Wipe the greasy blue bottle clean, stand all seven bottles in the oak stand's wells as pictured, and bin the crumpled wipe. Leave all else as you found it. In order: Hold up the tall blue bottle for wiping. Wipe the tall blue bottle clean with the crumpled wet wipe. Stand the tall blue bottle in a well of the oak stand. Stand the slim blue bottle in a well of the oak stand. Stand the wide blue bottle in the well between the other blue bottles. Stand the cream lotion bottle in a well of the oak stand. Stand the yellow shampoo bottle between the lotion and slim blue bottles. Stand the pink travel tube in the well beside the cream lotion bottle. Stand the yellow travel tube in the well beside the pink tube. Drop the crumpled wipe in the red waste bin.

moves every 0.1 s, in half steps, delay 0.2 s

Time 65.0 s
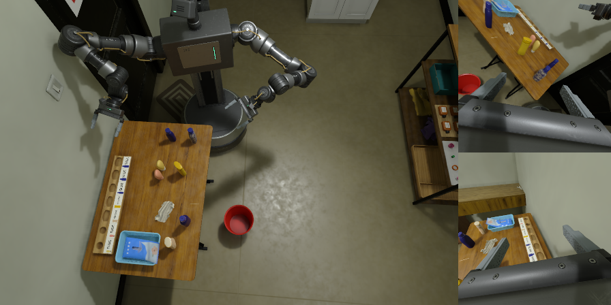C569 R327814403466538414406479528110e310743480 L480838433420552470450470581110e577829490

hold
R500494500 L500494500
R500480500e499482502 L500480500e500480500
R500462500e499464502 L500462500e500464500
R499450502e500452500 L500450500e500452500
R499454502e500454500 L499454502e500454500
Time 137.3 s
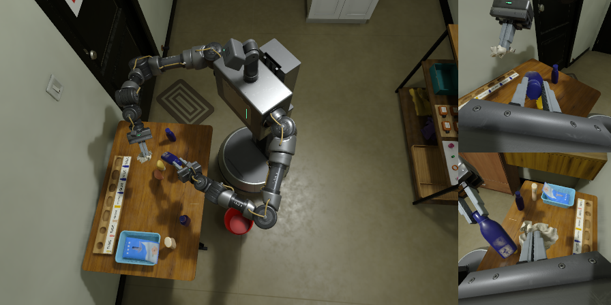C569 R377831379516569429408485464002e367801486 L413838374431533565572536559027e518814302

R555552510498516481500 L502500501492508512500
R549532494
R542508480
R510508492500500500500
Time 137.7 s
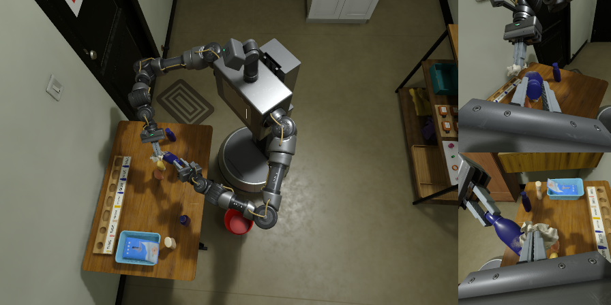C569 R390841382516565426403498477002e369812491 L413837374433529568571551549027e518814302

R476524518 L500498500503498499500
R450540536 L497496501504498500500
R453538535 L496496505504496500500
R486516507 L497496501507496499500
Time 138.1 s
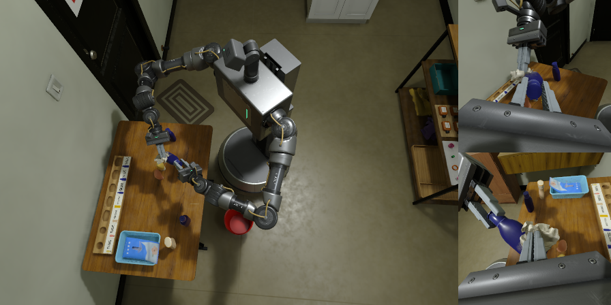C569 R393843381516564425402500478002e369815491 L414838374433530568572550549027e518814302

R527488475 L501496498510496498500
R551470457 L503496495510496498500
R551470462 L501498498510494498500
R536482484 L499496502511494496500
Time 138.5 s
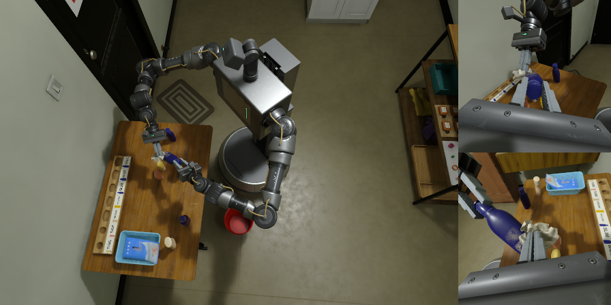C569 R389846383516564425402500478002e370816494 L413838374432530567572546552027e519815302

R519498507 L496496505511494496500
R491518524 L495496502509494495500
R469534534 L496496500508492497500
R453544535 L498496499510494498500
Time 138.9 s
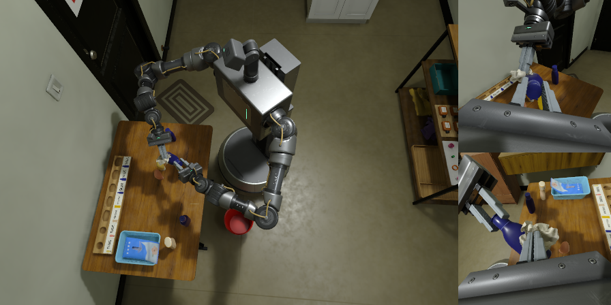C569 R397842379516564425402499479002e369814488 L414838374431529567572540557027e519816302

R456542528 L500496500510494498500
R488516503 L500496500508496497500
R525486479 L500498500505496498500
R548466463 L501500498505498498500
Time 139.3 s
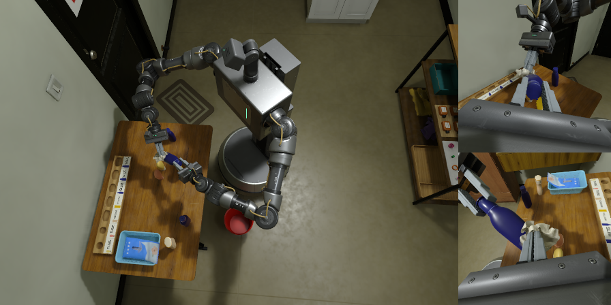C569 R389849385517564425402500478002e370818496 L413837374429528565571534562027e520817302

R546468466 L503500499
R517488488 L499498502504500500500
R489506510
R477496520
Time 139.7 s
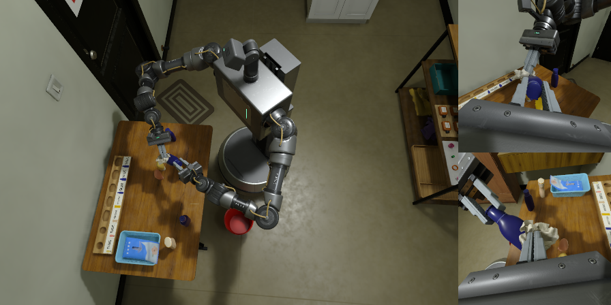C569 R395845381516564425402500478002e370816489 L413837374429528564570531564027e520817302

R480470515 L499498502502498501500
R467452500500492509500 L503502499506496496500
R446452488503484517500 L503500497510494493500
R429458482503480521500 L500500496517490488500
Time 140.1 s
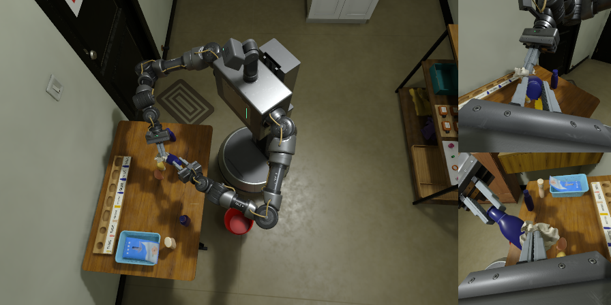C569 R393843382517564425402500478002e369814491 L412837374428527564570530565027e520817303

R426466483502482523500 L497500497521486483500
R428476484502482523500 L496500498524482480500e504504500
R433482487502484521500 L498498499527480479500
R448488489501486516500 L498498499530480479500
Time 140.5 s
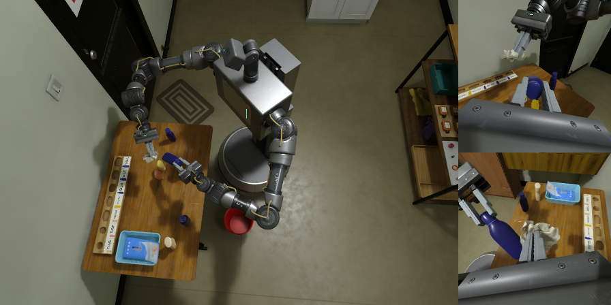C569 R381834379517568428407488466002e367805487 L413837373426526562567517572027e521819303

R464496492500490513500 L498500499530482479500
R480500495500494509500 L498500499526484481500
R491500496 L501500498522484481500
R496500498 L501500498517488486500
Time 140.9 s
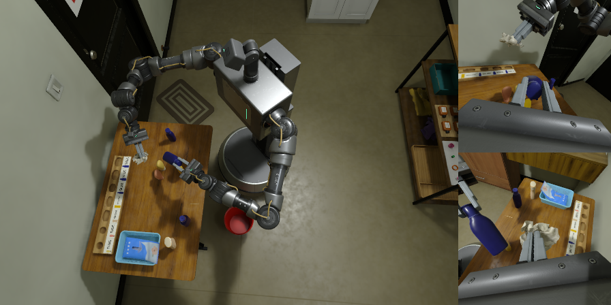C569 R370832377516570431413478457002e367799483 L412837373422525557558493581027e522820303

L501500498511492490500
L498500499506496496500
L500498500503498499500
hold
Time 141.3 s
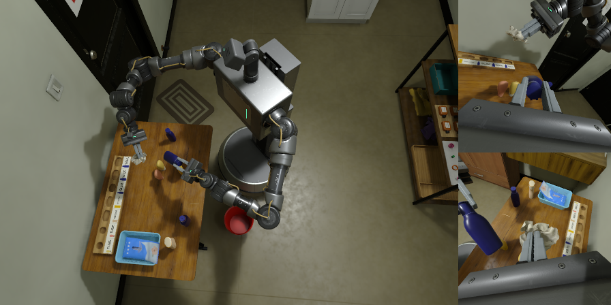C569 R369832377515571431413476456002e367798483 L412837373420526554549477584027e522821303

L500500500
L499500502
hold
hold
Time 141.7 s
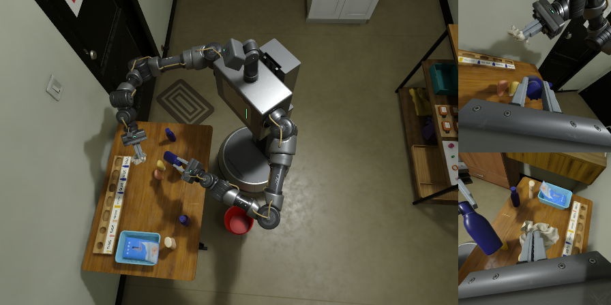C569 R369832377515571431413476456002e367798483 L412837373420526553548475584027e522821303

hold
L506494483
L511486463499498497500
L515480439498490490500
L519480421498484481500
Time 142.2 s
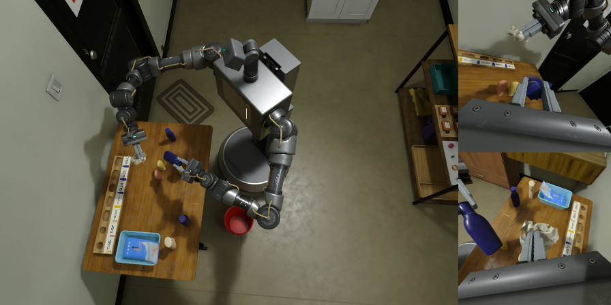C569 R369832377515571431413476456002e367798483 L412837372420526553548475584027e522821303

L525478403495476473500
L527476394493472468500e534416478
L528474387492468465500
L528476387494468466500
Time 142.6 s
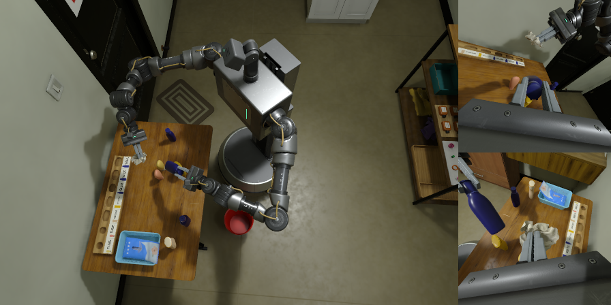C569 R369832377515571431413476456002e367798483 L416833357418536545537472589027e529812299

L531476386492468465500
L532476387492468465500
L533476385493468464500
L532478387493468464500
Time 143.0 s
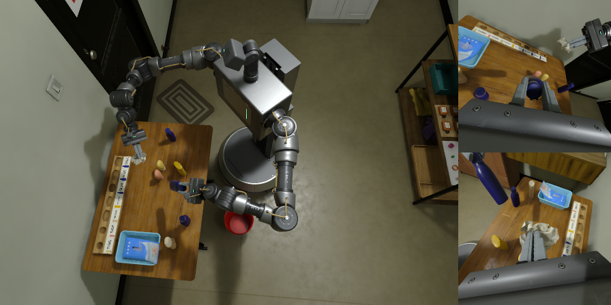C569 R369832377515571431413476456002e367798483 L422828335421556525510471595027e534796297

L532476387493468464500
L533476390492468465500e476428509
L535476391492468465500e472418513
L534474388493468464500e466402522
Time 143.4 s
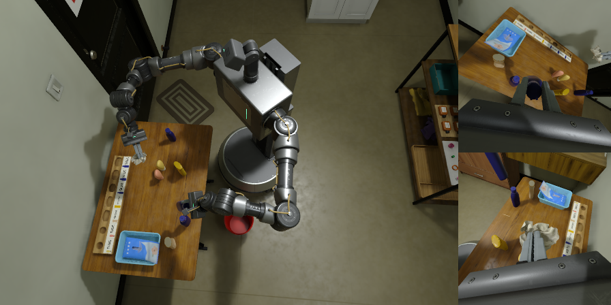C569 R369832377515571431413476456002e367798483 L428824315432573508486476596027e533784297

L533476390493468464500e458400529
L533476394492470465500e450402536
L533478405492474470500e447420537
L528478416494478475500e447434537
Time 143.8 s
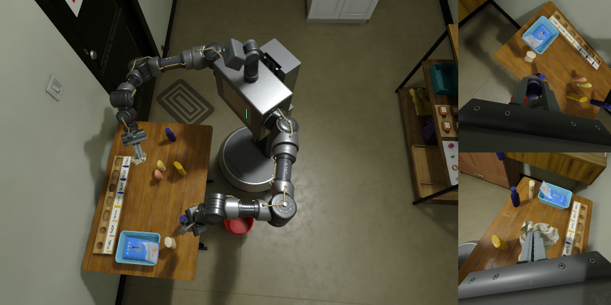C569 R369832377515571431413476456002e367798483 L436818290454588490457488590027e527766301

L520484437494486484500e458452529
L514490456495492491500e473466521
L506496477e488482512
L501498489e492488507
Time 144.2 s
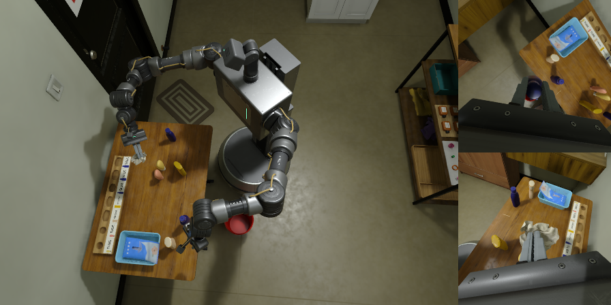C569 R369832377515571431413476456002e367798483 L441814273472594481443499582027e518753308

L499500497
hold
hold
hold
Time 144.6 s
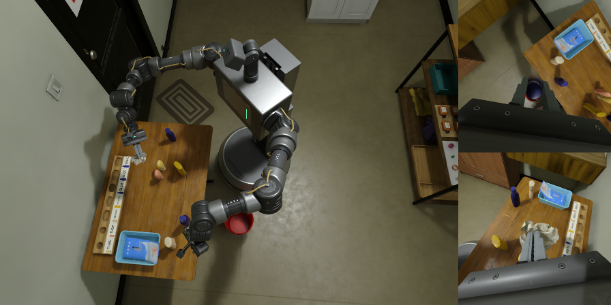C569 R369832377515571431413476456002e367798483 L442814270473594480442501581027e516750309

hold
B500500497
B500500490
L502500501501500498500 B500500479
L499498502 B500500468
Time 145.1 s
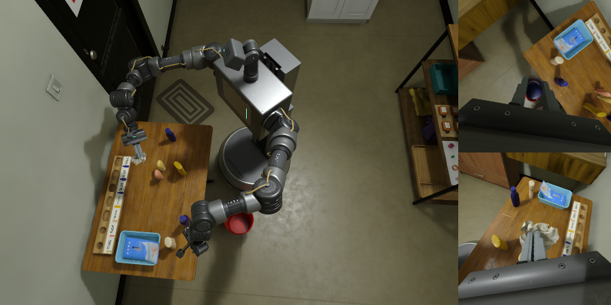C569 R369832377515571431413476457002e367798483 L441814270473594480442501582027e516750309

R497500505 L496498505 B500500457
B500500448
L497500503 B500500440
R499498502 L499498502 B500500433
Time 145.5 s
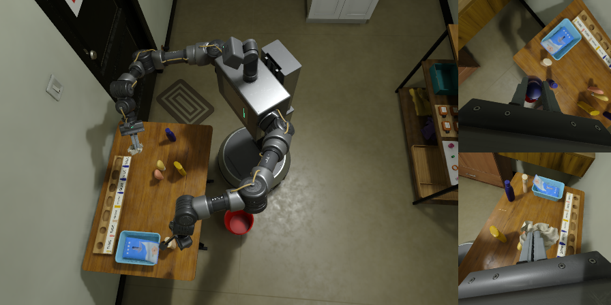C569 R363832389509571430410476464002e370798495 L427814276472594483449501586027e504750310

L499498502 B500500426
B500500421
R500500504 B500500418
B500500416
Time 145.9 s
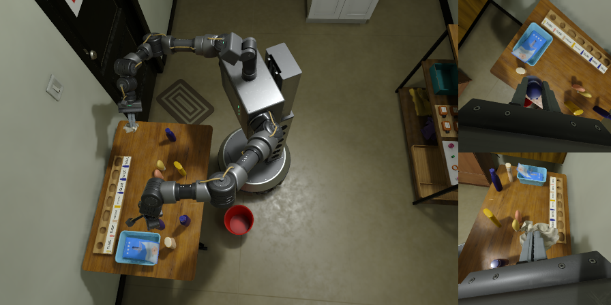C569 R352832424494571430404476484002e380798522 L390814300469594489469501595027e477750315

B500500416
L502500501 B500500418
B500500421
B500500424
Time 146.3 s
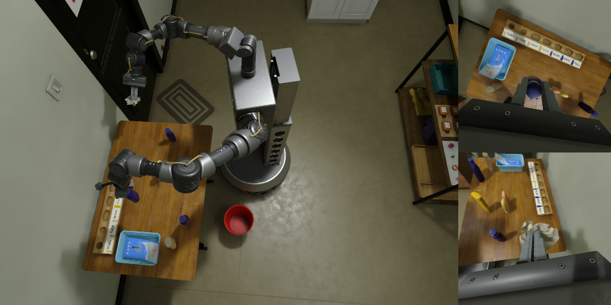C569 R350832459480571432403476504002e401798552 L361814330468595495489501599027e444750328

B500500430
B500500438
R502498496 L501498498 B500500445
L502498496 B500500455
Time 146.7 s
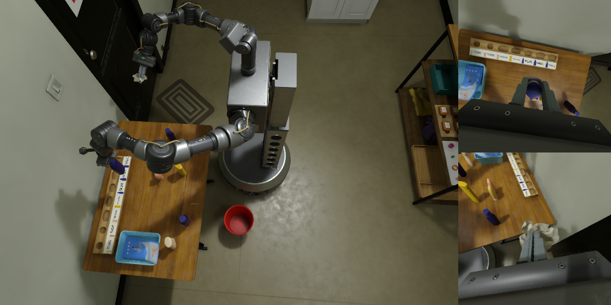C569 R356832498464571439407476527002e425798574 L336814370468595503513501599027e419750346

R500500496 B500500465
R499500497 L503500495 B500500475
R499500497 B500500487
R498498495 L501500494
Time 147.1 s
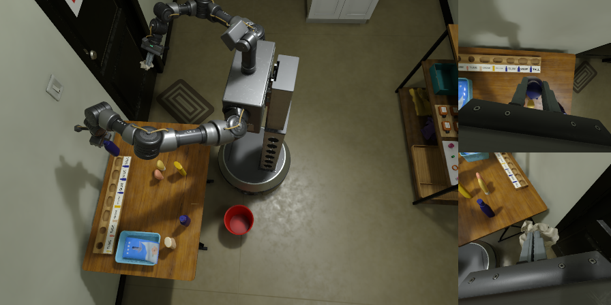C569 R362832517457571444411476539002e442798585 L327813392468595507525501597027e405750360

L500500496
R499500497
hold
hold
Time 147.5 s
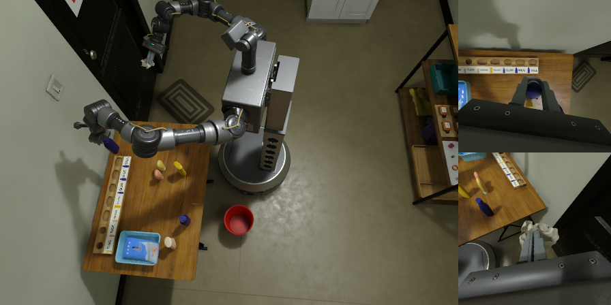C569 R363832518456571445411476540002e444798586 L326814394468594508527501596027e403750362

hold
hold
hold
L495516502
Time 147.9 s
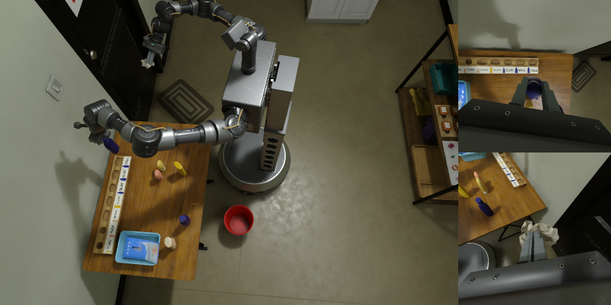C569 R363832519456571445411476540002e444798586 L326814394468594508527501596027e403750362

L488538503
L482566505
L480586504499498502500
L480602506501496503500
